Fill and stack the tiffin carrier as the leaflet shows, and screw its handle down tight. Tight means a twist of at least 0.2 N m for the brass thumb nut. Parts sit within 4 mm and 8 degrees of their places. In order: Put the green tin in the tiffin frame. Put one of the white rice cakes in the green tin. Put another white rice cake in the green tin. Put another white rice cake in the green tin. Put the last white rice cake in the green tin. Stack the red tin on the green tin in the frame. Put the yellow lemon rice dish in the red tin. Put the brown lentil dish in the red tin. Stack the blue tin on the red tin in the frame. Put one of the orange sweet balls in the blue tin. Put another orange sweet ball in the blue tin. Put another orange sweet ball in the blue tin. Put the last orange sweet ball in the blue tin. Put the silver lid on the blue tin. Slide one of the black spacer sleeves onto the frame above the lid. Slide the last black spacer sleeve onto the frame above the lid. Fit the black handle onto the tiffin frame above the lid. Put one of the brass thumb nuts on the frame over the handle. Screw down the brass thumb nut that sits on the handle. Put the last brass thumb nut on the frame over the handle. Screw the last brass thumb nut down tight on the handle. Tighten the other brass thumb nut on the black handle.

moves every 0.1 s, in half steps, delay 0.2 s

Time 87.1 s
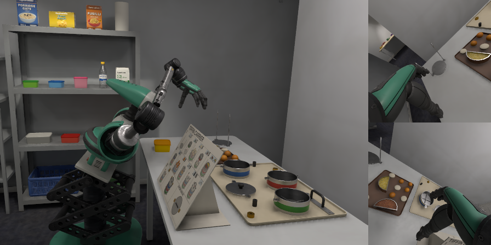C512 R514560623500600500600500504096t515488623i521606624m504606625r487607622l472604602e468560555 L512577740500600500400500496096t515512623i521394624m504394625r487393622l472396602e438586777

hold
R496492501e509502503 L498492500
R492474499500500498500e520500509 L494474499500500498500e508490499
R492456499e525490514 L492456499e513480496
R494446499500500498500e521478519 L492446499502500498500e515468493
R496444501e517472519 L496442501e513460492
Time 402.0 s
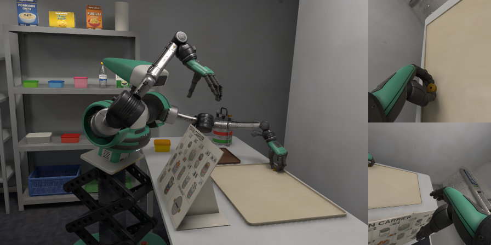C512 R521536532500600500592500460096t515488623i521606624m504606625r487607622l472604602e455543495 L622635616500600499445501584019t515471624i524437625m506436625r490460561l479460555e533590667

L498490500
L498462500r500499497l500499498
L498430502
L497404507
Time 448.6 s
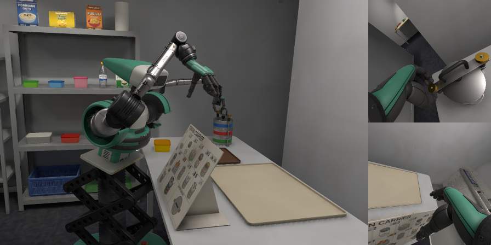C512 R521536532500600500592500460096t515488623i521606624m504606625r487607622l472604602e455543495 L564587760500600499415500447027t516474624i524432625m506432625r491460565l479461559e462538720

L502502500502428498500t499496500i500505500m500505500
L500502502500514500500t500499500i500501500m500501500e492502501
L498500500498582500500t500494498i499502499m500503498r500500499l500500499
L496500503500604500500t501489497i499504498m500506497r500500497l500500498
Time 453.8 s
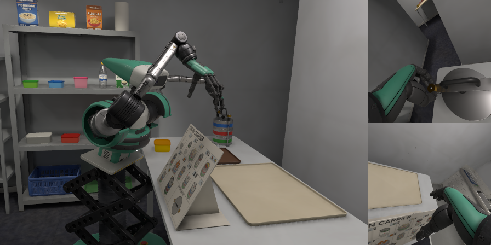C512 R520535533500600500592500460096t515488623i521606624m504606625r487607622l472604602e455543495 L564588760500600499423499437020t519471624i524436626m506436625r490460564l479461558e463537720

L500500500500604500500r500500497l500500498
L500498502500600500500t495491497i499507498m500503499r500500497l500500498
L500496502500592500500t496495499i500505499m500501500
L500498498500560500500t498498500i500502500r500500501l501500500
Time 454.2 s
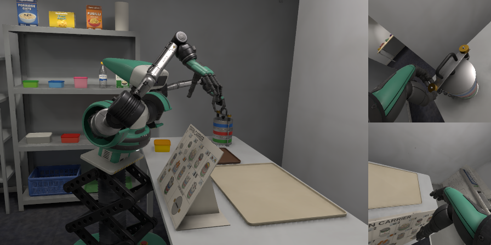C512 R521535533500600500592500460096t515488623i521606624m504606625r487607622l472604602e455543495 L564587761500600499400500506019t518470624i524436626m506437625r490460561l479461555e467554726

L498500498500520500500t500499500i500499500m500499500l500500501
L498498500502470502500t502499500m500498500
L498498500502430502500t501500500i500498500m500498500l500500501
L496500499500408500500t501501500i500497500m500497500e401452502
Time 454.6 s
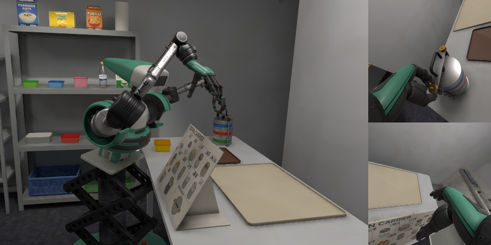C512 R521536532500600500592500460096t515488623i521606624m504606625r487607622l472604602e455543495 L564587761501600499412501548022t517473625i524435626m506437625r490460560l479460554e482559725

L498500498500400498500t501502499i500497500m500497500
L500500498502396498500
L502498498502396498500t499501500m500498500r500500502l500500502
L502498498502398498500t498501500r500500503
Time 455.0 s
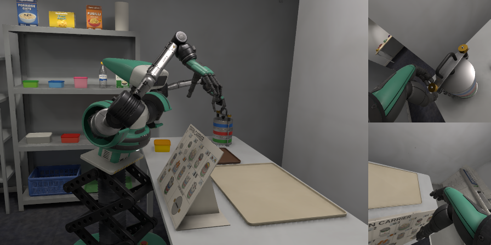C512 R521535533500600500592500460096t515488623i521606624m504606625r487607622l472604602e455543495 L564587761500600499401500490026t518474625i524432626m506433625r490460561l479460555e464550725

L502498498500396500500t497501500r500499503l500500503
L504500497500390500500r500500502
L504500497502412500500r500500502l500500502e565456465
L502500500502456500500
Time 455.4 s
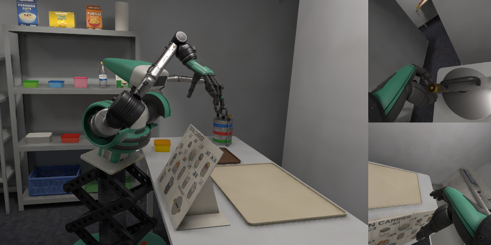C512 R521535532500600500592500460096t515488623i521606624m504606625r487607622l472604602e455543495 L563588760500600499443499418030t516475624i524431626m506431625r490459564l479461557e469530715

Lr500500501
hold
hold
Lt499496500i500507499m500504500l501500501
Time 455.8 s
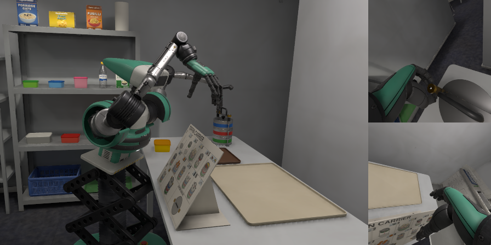C512 R521536532500600500592500460096t515488623i521606624m504606625r487607622l472604602e455543495 L564588760500600500470500404030t516476624i524431626m506431625r490460565l478461559e474527713

L498498500
Lt500496500m500504500
Lt500499500i500499500m500505500
L498498500500510500500t500497499i499502499m500502499
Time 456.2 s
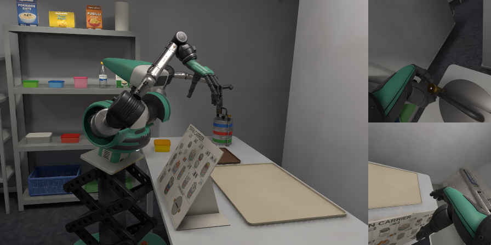C512 R521536532500600500592500460096t515488623i521606624m504606625r487607622l472604602e455543495 L564588760500600500470500405023t515473624i524435625m506434625r490460566l479461560e474527713

L500500500500522500500t501487496i499507498m500505497r500500498l500500498
L498500500500528500500t501481494i498510497m500507496r500500497
L498498500500530500500t501482495l500500497
L498498500500528500500t500483495r500500497
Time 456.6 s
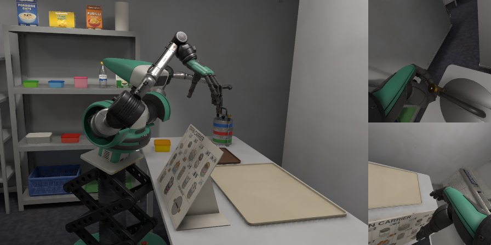C512 R521536532500600500592500460096t515488623i521606624m504606625r487607622l472604602e455543495 L564588760500600500463500407021t516472624i524436625m506436625r491460565l479461559e472528714

L500498500500528498500t500482495i499510498m500507498r499500497l501500498
L500498500500528498500t499484495m500506498l501499498
L500498500500528500500t498481494i499511497m500507498r500500497l500500498
L500498500500528500500t497479493i498512496m500508497l500500498
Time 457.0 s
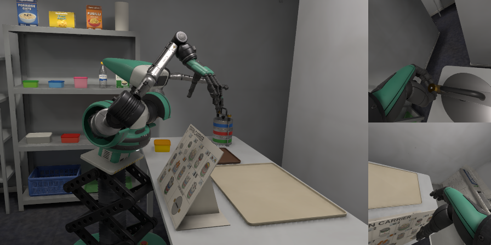C512 R521536532500600500592500460096t515488623i521606624m504606625r487607622l472604602e455543495 L564588760500600500444500417019t518471624i523436625m506437624r490460561l479460556e467531716

L500498500500528500500t496476491i498514495m500509496r500499497l500500498
L500498500500522500500l500499498
L500498500500514500500i498513495l500499498
L500498500500510500500t495477491r500499499
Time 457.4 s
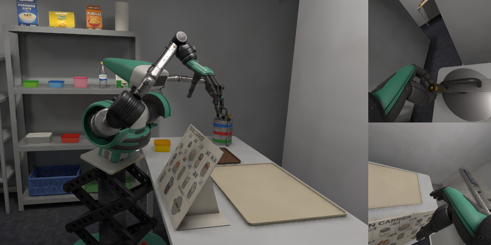C512 R521536533500600500592500460096t515488623i521606624m504606625r487607622l472604602e455543495 L564588760501600500428500430018t519470624i524437625m506438624r490460558l479460553e464534718

L500498500500510500500
L500498500500510500500
L500498500500510500500t494477491r499499499l500499499
L500498500500510500500
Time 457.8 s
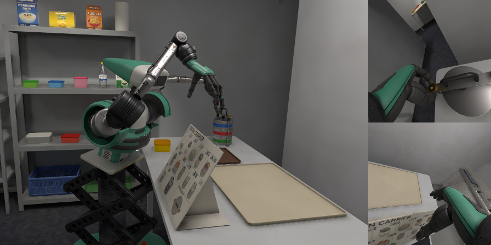C512 R521536532500600500592500460096t515488623i521606624m504606625r487607622l472604602e455543495 L564588761500600500423500437018t519470624i524437625m506438624r490458557l478459552e463536719

L500498500500510500500
L500498500500510500500
L500498500500510500500
L500498500500510500500
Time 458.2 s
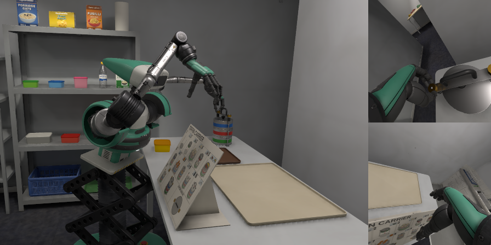C512 R521535532500600500592500460096t515488623i521606624m504606625r487607622l472604602e455543495 L564588760500600500419500442018t518470624i524437625m506438624r490458556l478458551e462538720

L500498500500512500500
L500498500500520500500t494477491m500508497r500499500
L500498500498524500500
L500498500498520500500
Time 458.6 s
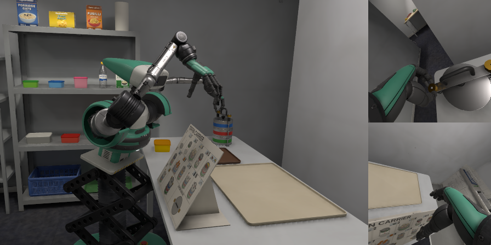C512 R521535532500600500592500460096t515488623i521606624m504606625r487607622l472604602e455543495 L564588761500600500415501448018t517470624i524437625m506438624r490458556l478458551e461540721

L500498500500514500500
L500498500500512500500
L500498500500512500500
L500498500500510500500
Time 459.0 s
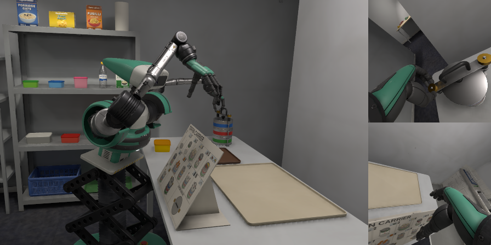C512 R521535532500600500592500460096t515488623i521606624m504606625r487607622l472604602e455543495 L564587761500600500408500461018t516470624i524436625m506438624r490457556l478458551e461544723

L500498500500512500500
L500498500500518500500
L500498500500524500500
L500498500500520500500t494477492
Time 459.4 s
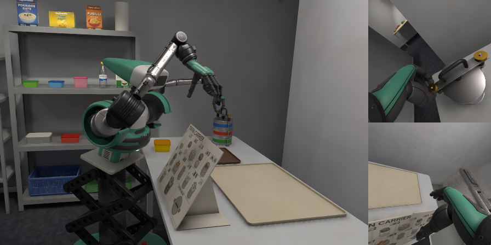C512 R521535532500600500592500460096t515488623i521606624m504606625r487607622l472604602e455543495 L564587761500600500405500467018t516470624i524436625m506438625r490457556l478458551e462545723

L500498500500514500500
L500498498500512500500
L500498500500512500500
L500498500500510500500
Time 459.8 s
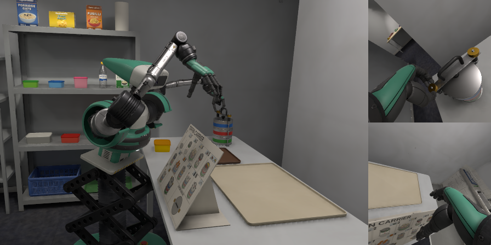C512 R521535532500600500592500460096t515488623i521606624m504606625r487607622l472604602e455543495 L564587761501600500402501481018t515470624i524436625m506438625r490457556l478458551e463549725

L500498500500510500500
L500498500498510500500
L500498500498510500500
L500498500500512500500
